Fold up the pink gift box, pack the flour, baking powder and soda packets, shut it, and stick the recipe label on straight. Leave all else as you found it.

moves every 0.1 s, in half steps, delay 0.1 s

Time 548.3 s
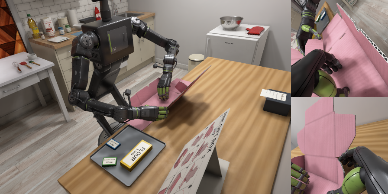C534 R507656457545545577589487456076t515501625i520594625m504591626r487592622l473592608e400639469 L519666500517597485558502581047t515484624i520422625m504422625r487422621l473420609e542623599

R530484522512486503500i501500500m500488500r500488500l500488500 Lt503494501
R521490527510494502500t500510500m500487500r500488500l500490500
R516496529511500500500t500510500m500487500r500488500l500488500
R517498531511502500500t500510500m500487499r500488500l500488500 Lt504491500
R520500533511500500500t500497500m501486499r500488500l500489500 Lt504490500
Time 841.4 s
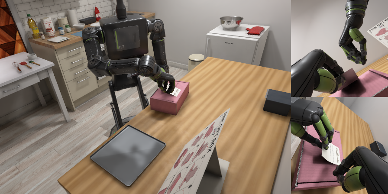C534 R518637470503600502582497558000t510545620i521548625m504554626r488552621l472553610e432601484 L517638491561557445456582536000t515460624i521448625m504450625r487453622l473451609e521660582

R507500514 L494520504503500503500
R510500513e504494500 L497514503501500503500
R508500512 L499510502
R503500508
hold
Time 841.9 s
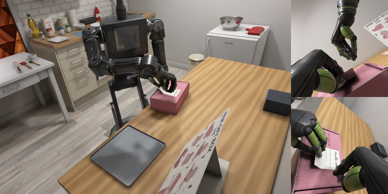C534 R520638473503600502582497558000t510545620i521548625m504554626r488552621l472553610e433601484 L516643491559560446452580537000t515460624i521448625m504450625r487453622l473451609e520661584

R499498502
hold
R500498504t500499500r500501500
R507502518t500495501i500504501m500502500r500504501l500504500
R514504532t500486501i501511502m500508500r500509501l500510500
R516506538t499481501i501517501m500509500r500513500l500513500
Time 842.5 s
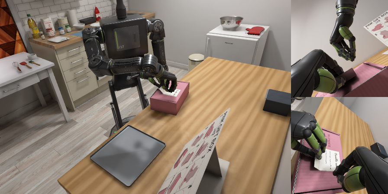C534 R521638474503600502582497558000t510545619i521548625m504554626r488553621l472554609e433601484 L516643491559560446452580537000t515460624i521448625m504450625r487453622l473451609e520661584

R516506538t501485502i500516502m500511500
R516508538t502492502i500512500r500508500l501508500
R516510538t503497502i500506499l500505500
R513518534r500502500
R510526526t502500501i500501499
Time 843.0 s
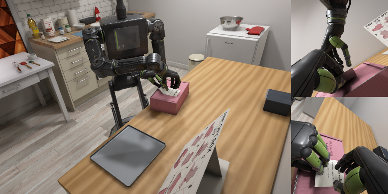C534 R525641484503600502582497558025t511526622i521566627m504567626r488567622l473569610e435604485 L516643491559560446452580537000t515460624i521448625m504450625r487453622l473451609e520661584

R504524515
R499518506t502501501
R497516501
R497516501
R497518501t501500501
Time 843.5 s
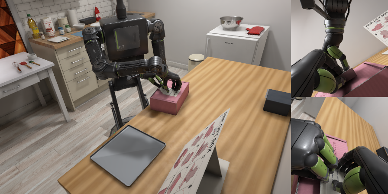C534 R527646488503600502582497558026t514526624i521567626m504567626r488568621l472570610e435607487 L516644491559560446452580537000t515460624i521448625m504450625r487453622l473451609e520661584

R497522501t501500501
R497524501 Lt501488496r501503499
hold
Rt501500502i499501500
Rm500501500
